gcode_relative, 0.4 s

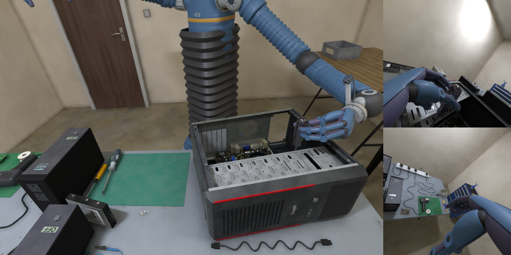R 870 12 627, 0 0 -100, 100 0 0, 116, tips 15 -27 139, 23 111 142, 6 111 142, -11 112 137. L 513 902 240, 64 -74 -22, -77 -64 -10, 29, tips 15 -22 145, 23 -66 142, 6 -65 142, -9 -36 58. Camera 1057 1096 598, -50 -67 -55, -76 64 -9

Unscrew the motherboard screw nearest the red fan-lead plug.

T1 G91 G1 X-0.3 Y-0.5 Z0.1
T2 G91 G1 X-0.3 Y-0.3 Z-3.6 A0.0 B0.0 C0.0 S13.4
T2 M100 (thumb) 0.0 4.8 1.2
T2 M100 (index) 0.7 -1.6 0.5
T2 M100 (middle) 0.6 -2.1 1.0
